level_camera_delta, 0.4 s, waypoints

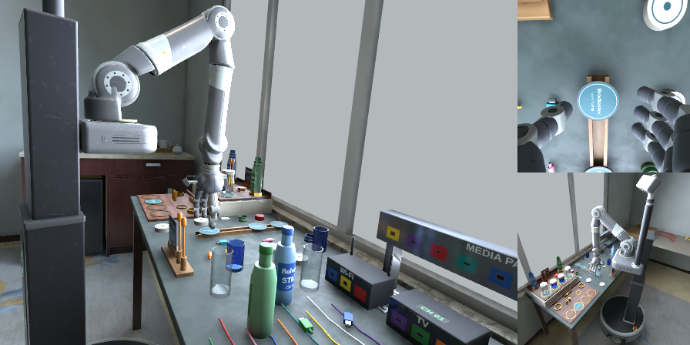R -163 351 1071, -1 100 2, -42 -2 91, 90, tips 0 -58 176, 30 56 178, 0 56 178, -30 56 178. Base. Camera 421, 1 15 99, 100 -8 0

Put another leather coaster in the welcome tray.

R507512492499500500501t500500500i500500500m500500500r500500500 B500500499
